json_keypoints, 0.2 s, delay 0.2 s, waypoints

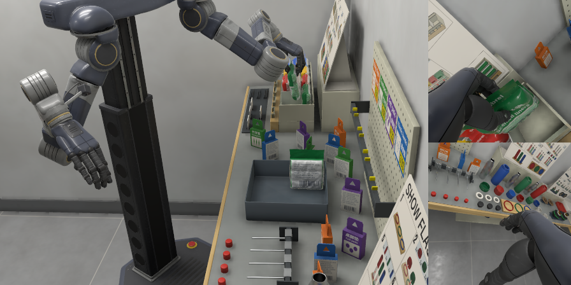R 291 -445 1108, 0 -1 -100, 100 0 0, 96, tips 15 -12 123, 21 106 124, 4 106 125, -13 107 122, -28 104 102. L 257 528 1030, 8 5 -100, -93 -34 -10, 11, tips 15 -31 126, 21 -58 126, 4 -56 126, -12 -52 122, -28 -52 109. Base. Camera 1200 -979 1708, -60 64 -48, 76 64 -9
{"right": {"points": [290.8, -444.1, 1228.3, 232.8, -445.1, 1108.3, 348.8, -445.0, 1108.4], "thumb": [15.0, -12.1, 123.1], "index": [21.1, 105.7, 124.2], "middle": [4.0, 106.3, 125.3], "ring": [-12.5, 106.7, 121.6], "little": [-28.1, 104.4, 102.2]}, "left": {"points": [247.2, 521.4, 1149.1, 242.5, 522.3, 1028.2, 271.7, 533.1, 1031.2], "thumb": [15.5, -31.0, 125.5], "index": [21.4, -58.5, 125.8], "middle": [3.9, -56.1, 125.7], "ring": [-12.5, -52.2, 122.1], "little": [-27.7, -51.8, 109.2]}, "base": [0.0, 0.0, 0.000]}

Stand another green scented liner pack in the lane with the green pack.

{"right": {"points": [290.8, -444.7, 1228.6, 232.6, -444.8, 1108.7, 348.6, -444.8, 1108.4], "thumb": [14.9, -12.0, 123.1]}, "left": {"points": [248.5, 521.1, 1114.3, 249.0, 524.0, 993.9, 267.7, 530.9, 995.8], "thumb": [14.9, -37.4, 123.9], "index": [21.1, -56.8, 125.6], "middle": [4.0, -55.0, 125.7], "ring": [-12.1, -50.1, 121.2]}, "base": [-0.1, 0.1, 0.000]}
